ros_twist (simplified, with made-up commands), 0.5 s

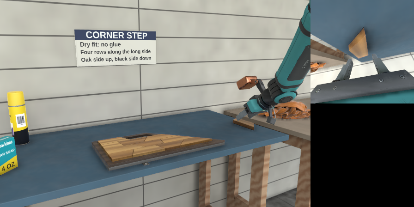R 699 -90 40, 73 24 -64, -31 95 0, 58. Camera -312 429 325, 97 -12 -20, -12 -99 -1

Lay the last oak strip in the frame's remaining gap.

twist: {linear: {x: 0.001, y: -0.001, z: -0.020}, angular: {x: 0.00, y: -0.02, z: 0.02}}
gripper: {position: 0.058}
